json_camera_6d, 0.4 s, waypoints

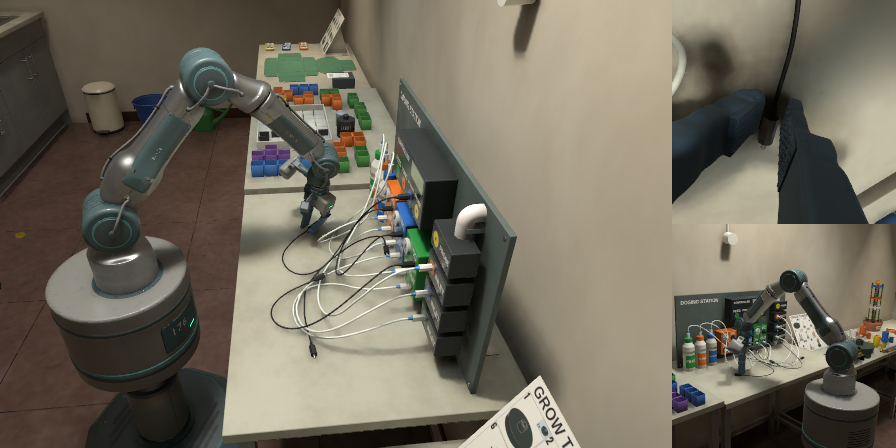R -89 1 1467, -24 69 69, -74 -59 32, 18. Base. Camera 849, 1 -83 -56
{"arm": {"position": [-0.089, 0.001, 1.467], "rotation": [-0.625, 0.434, -0.649, -0.743, -0.585, 0.324], "gripper": 0.018}, "base": [0.000, 0.000, 0.000]}

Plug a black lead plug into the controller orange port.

{"arm": {"position": [-0.093, 0.014, 1.478], "rotation": [-0.632, 0.443, -0.637, -0.740, -0.588, 0.326], "gripper": 0.018}, "base": [0.000, 0.000, 0.000]}
